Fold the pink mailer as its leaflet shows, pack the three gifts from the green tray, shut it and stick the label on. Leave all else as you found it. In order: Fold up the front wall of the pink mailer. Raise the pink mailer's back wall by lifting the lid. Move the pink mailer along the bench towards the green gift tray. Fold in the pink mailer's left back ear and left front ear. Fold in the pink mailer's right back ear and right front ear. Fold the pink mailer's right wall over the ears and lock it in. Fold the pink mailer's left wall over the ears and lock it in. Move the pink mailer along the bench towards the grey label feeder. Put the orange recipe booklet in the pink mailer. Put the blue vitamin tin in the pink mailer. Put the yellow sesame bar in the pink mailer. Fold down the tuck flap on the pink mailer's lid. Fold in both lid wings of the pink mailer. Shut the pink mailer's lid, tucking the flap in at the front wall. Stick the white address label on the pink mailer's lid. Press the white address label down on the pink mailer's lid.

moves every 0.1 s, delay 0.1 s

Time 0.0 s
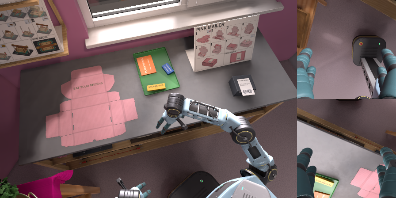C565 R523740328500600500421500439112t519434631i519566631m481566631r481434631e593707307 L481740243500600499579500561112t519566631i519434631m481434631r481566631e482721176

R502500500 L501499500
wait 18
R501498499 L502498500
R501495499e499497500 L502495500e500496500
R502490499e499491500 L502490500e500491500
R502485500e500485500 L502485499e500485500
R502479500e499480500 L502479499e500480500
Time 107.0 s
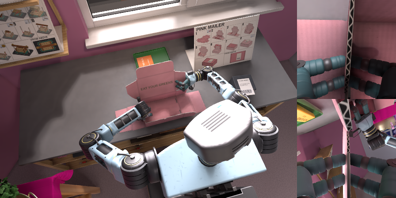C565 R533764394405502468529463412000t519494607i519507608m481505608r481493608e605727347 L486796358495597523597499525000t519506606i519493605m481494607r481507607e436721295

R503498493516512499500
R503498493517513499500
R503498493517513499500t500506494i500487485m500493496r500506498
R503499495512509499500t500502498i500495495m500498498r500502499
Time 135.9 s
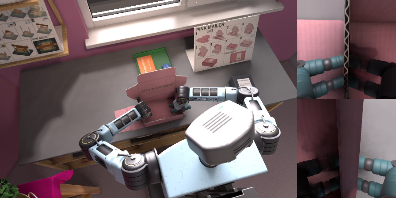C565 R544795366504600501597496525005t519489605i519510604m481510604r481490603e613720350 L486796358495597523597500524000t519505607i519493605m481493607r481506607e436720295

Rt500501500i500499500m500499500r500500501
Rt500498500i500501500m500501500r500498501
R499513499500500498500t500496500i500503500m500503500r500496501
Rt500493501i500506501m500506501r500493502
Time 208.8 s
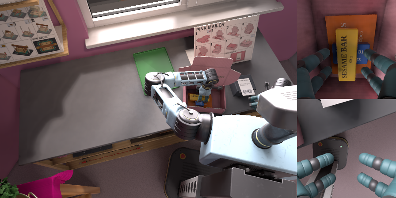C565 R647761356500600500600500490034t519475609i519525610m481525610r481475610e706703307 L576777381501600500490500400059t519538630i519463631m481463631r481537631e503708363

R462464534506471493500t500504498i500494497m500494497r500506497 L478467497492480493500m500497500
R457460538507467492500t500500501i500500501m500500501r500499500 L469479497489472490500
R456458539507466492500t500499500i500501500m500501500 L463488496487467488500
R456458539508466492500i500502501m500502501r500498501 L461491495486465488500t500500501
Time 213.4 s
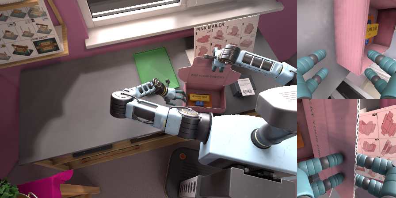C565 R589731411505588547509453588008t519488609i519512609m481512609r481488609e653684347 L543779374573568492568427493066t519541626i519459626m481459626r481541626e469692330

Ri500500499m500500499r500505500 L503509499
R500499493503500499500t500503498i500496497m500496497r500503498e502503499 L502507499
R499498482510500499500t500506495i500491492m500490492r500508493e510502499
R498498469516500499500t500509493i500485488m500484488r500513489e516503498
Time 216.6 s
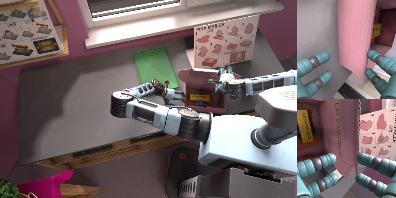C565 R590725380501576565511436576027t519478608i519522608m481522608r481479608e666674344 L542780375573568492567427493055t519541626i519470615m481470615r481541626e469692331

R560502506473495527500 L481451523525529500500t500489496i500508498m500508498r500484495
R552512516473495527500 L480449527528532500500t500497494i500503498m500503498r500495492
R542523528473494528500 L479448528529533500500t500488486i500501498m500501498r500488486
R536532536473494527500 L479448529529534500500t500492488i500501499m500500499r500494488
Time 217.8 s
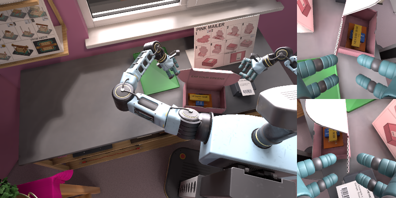C565 R622741397438579501517512598028t519478609i519522609m481522609r481478609e693696328 L538742402562578488503482402027t519523609i519479608m481480609r481523609e473691339

hold
L502499500
hold
hold
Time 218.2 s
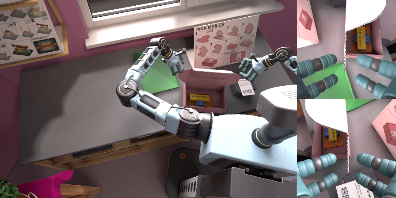C565 R622741397438579501517512598028t519478609i519522609m481522609r481478609e693696328 L543741406561579488492492401027t519522609i519479609m481478609r481522609e476693343

R498511499502500500500i500499499m500499499r500501499 L506511498502500500500t500499500i500501500m500501500r500498499
R495523499503500499500t500502499i500496498m500496498r500504498 L510523497504500501500t500497499i500504498m500504498r500495498
R493532498504500498500t500505500i500490500m500495500r500510500 L513531496504499501500t500495500i500505500m500505500r500495500
R493533498505500498500i500495501r500504501 L512533496504498501500t500495500i500505500m500505500r500495500
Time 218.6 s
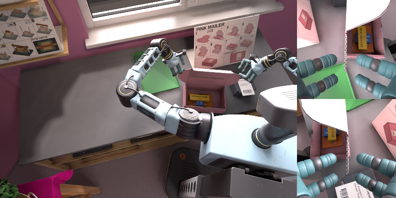C565 R622744397439579502517510598027t519479609i519521608m481521608r481479608e692698328 L544744406560579490492493401025t519521609i519479609m481479609r481521609e476693343

R493533497506500499500t500504501i500496501m500496501r500504501 L510532496503497500500t500496501i500504501m500504501r500496501e501504501
R493530496505502500500t500505500i500496500m500496500r500504500 L508530495502494500500t500495500i500504500m500504500r500495500e499503498
R493522490501510501500t500505500m500495500r500504500 L506521489498487499500t500499500i500501500m500501500r500499500
R493511484495519502500t500501499i500498499m500498499r500502499 L505512481493480497500t500498498i500504498m500504498r500497498
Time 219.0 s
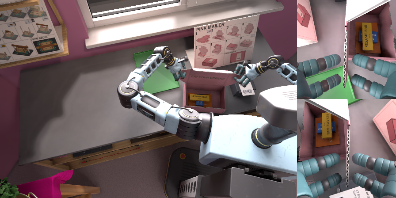C565 R619755396440580507517505598015t519484609i519515609m481516609r481485609e692702327 L548755405560580494495496400014t519515609i519485609m481484609r481515609e476695343

R493504479491526503500t500503498i500495497m500495497r500505497 L504504474489475495500t500498500i500503500m500503500r500498500
R493501477489529504500t500504497i500492495m500493495r500507495 L505501473487472494500t500498500i500503499m500503499r500497499
R493500481487529505500t500505498m500492496r500508496 L506500478484473495500t500497498i500504497m500505497r500495497
R492500486484528506500i500495498r500505498 L507500485481474495500t500496497i500506496m500506496r500493496
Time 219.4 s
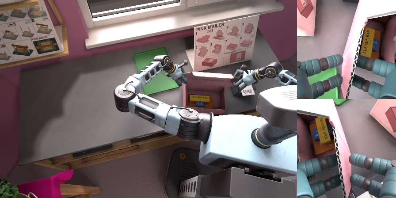C565 R617758391441579516541512590005t519488607i519510607m481512607r481490607e696703323 L549758398564577502520487403009t519513609i519488608m481487608r481512608e472692337

R492500491482527506500i500498500m500497500r500502500 L508500489479475496500i500504497r500495497
R491501493481526507500t500501501i500500502m500499502r500500502 L509500492478475496500i500503498m500505498r500496498
R491502494482526507500t500500501i500501502m500501502r500499502 L509500492478476496500t500497499i500501500m500503500r500499500
R490503493482526507500t500499501i500502502m500502503r500498502 L509501492478476495500t500498500i500500501m500501502r500500501
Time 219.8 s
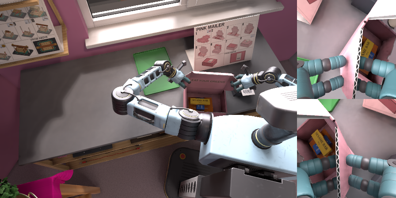C565 R614757388442579519565531570000t519490607i519506605m481509606r481493606e698703321 L551758394566575504545465418003t519511607i519492605m481490605r481507605e471691334

R490503493481526507500i500502502 L509501493478475495500i500499502m500500502r500501501
R491503494482525506500m500502502 L508502493478476496500t500498500i500498502m500499502
R494502495487518504500i500502501r500498501 L506502495484483497500t500499500i500497502m500499503r500501500
R496501497t500499500i500502501 Le500505498
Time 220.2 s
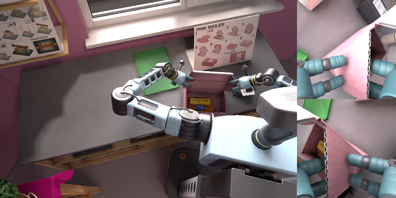C565 R611758386441578520578548540003t519489608i519508607m481511608r481492607e697703321 L554757392568573505562446444004t519512608i519492606m481489607r481508607e470691334

Lm500500502r500501500e500509497
hold
Ri500501501 Lr500499499e500514495
Rt500500501 Lm500501500e501516495
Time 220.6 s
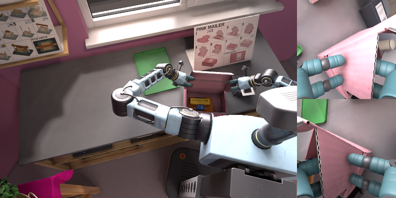C565 R611758385442579521580551531006t519488608i519510608m481512608r481490608e697703322 L555757391569572504565441453007t519513609i519490607m481487608r481510607e470692333

Lr500498498e501520493
L500501500t500497499e502522493
Le503527491
Le505532489
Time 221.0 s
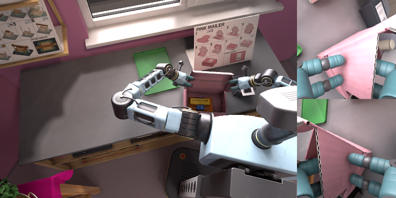C565 R611758386442579521580551531006t519488609i519510609m481512608r481490608e697703322 L555758391569572504565440453007t519513609i519490607m481487608r481509607e470697331

L500501500e509539487
R499500499498503501500t500501499i500499499m500498499r500501499 L500502499498497500500t500497498i500502499m500503500r500497498e510540485
R497500497494510503500t500503498i500497498m500496498r500503498 L502502497492491499500t500496497i500504497m500506498r500495496e508529489
R494501496491516504500 L504502496487485498500t500495496i500505496r500494495
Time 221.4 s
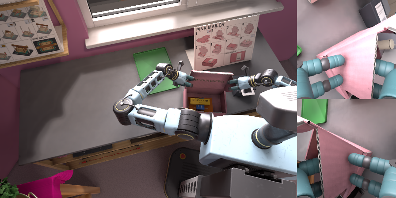C565 R610758386442579521580552530006t519488609i519510609m481512608r481490608e697703322 L555757391569572504565440454006t519512609i519490607m481487608r481509606e472707327

R493501496489519505500i500497498m500495498 L506503495485481497500i500504497m500507497
R492501496489519506500t500503498i500497498r500503498 L506503495484480496500i500502499
R492502496489519506500t500504498m500494497 L506503494484480496500m500507497
R493503495493517505500i500497499m500493496r500504497e500501499 L506505493488483496500i500500501r500493493
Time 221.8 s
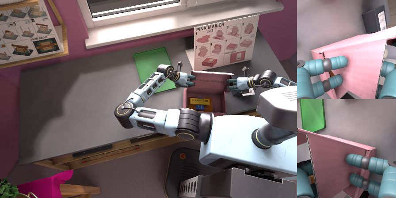C565 R609759385442578523581558509003t519488609i519507607m481512609r481491608e697704322 L557758390570572506571434475002t519512609i519494604m481487608r481509607e473711325

R494506492502512503500t500505497i500497499r500505496 L504507491498488496500i500499502
R496509489511506501500m500492495r500506495 L501510488509494496500
R497512486518502500500 L500513486516498496500i500498505m500507498
R498514486520500499500t500506496i500499502m500493496r500507494 L499515486519500497500r500491491
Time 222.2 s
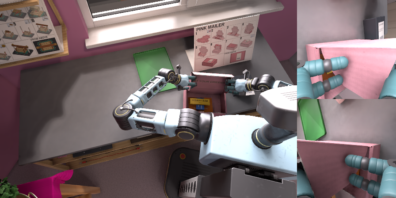C565 R607760383443576531580560497002t519488609i519506604m481511608r481491609e698704320 L558759388571570514571430488002t519513609i519494602m481487608r481510608e471708322

R498516488521500499500 L499517488520500497500
R498517490521500499500 L499519490520500497500i500497506
R498519491521500499500i500500503m500494497r500508493 L499521491520500497500i500500503m500508496r500494496
R498518493518500499500 L499520493517500497500
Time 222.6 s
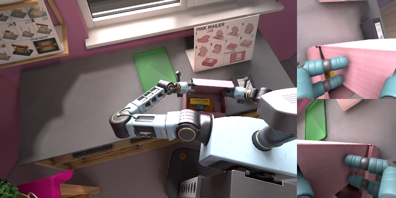C565 R606762379445568549581558511001t519488609i519506604m481511607r481491609e700710313 L558762384572562530569433472003t519513609i519494603m481487608r481510608e469707314

R499514495511500500500 L499516496510500498500
hold
Ri500500504r500508492
hold
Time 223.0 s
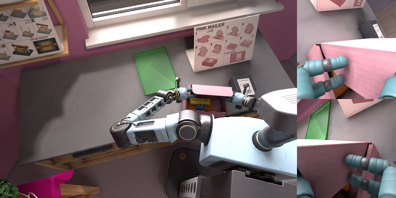C565 R606765377446559560582553521002t519488609i519506604m481511607r481491609e700717307 L558765382573555541568438461003t519513609i519494603m481489607r481511610e470710306

L500507503
hold
R499505501499499501500 L500506502
R499503498503499501500e498512488 L500504499501500499500
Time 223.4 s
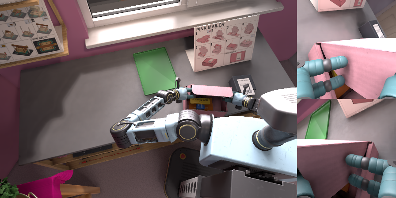C565 R606766377446559560582553521003t519488609i519507606m481511607r481491609e700718306 L558765382573555541568438460004t519513609i519494604m481490607r481511610e470710306

R498501495507499500500e490536464 L500502496506500499500
R497502493511499500500r500508491e473560437 L500503494511500499500
R499506493514500499500e457568420 L500506493514501498500i500501501m500504499r500493494
R503509494514501499500e451556422 L500508493514501498500
